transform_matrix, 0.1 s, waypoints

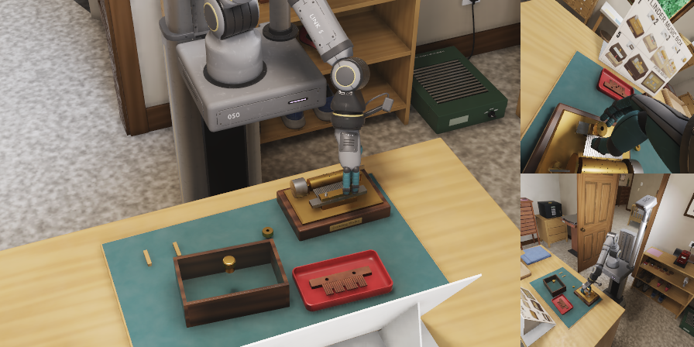R 518 93 96, -14 6 -99, 88 -44 -15, 29, tips 12 18 105, 20 60 105, 5 60 105. Base. Camera 1693 -472 1221, -73 23 -65, 33 94 -3
matrix: 0.446 0.884 -0.140 0.518 0.895 -0.441 0.063 0.093 -0.006 -0.154 -0.988 0.096; gripper: 0.029; thumb: 0.012 0.018 0.105; index: 0.020 0.060 0.105; middle: 0.005 0.060 0.105
base: 0.000 0.000 0.000

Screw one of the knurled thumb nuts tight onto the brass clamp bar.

matrix: -0.407 0.903 -0.136 0.519 0.914 0.402 -0.062 0.092 -0.001 -0.149 -0.989 0.097; middle: 0.005 0.059 0.105
